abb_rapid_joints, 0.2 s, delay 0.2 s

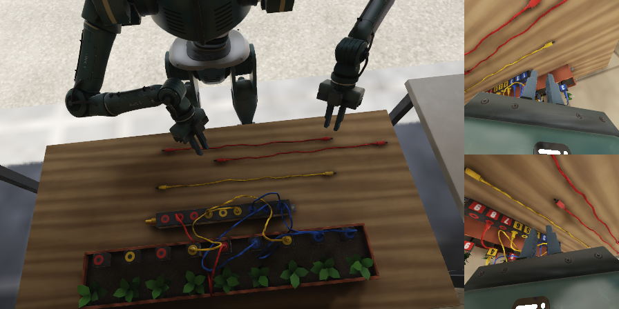R joints 43 31 -68 128 32 -89 25, 384 -40 948, 42 24 -87, -76 62 -20, 19. L joints 34 101 -53 136 63 -44 7, 373 355 1011, 51 -9 -85, 61 74 28, 19. Torso joints 471. Base. Camera 752 58 1729, -40 -1 -92, 8 100 -4
T_ROB_R: MoveAbsJ [43.1,31.4,-68.0,127.6,31.7,-89.3,25.5], vmax, fine, tool0;
T_ROB_R: g_MoveTo 18.6;
T_ROB_L: MoveAbsJ [34.2,101.4,-52.8,135.7,62.9,-44.5,6.9], vmax, fine, tool0;
T_ROB_L: g_MoveTo 18.7;
Set_torso [470.6];
Set_base [0.0,0.0,0.0];

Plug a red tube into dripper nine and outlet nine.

T_ROB_R: MoveAbsJ [47.1,31.0,-70.1,127.3,41.5,-100.2,19.0], vmax, fine, tool0;
T_ROB_L: MoveAbsJ [32.0,92.1,-48.7,136.4,61.7,-64.0,-3.6], vmax, fine, tool0;
Set_base [0.0,0.1,0.0];
